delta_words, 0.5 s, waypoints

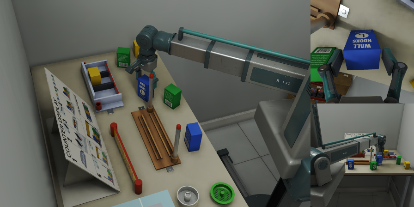R 3 1027 1133, 0 100 0, -73 0 68, 74. Base. Camera 1963, 3 71 70, 100 -4 0

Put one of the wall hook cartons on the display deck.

R down 1 close 19 B500500500
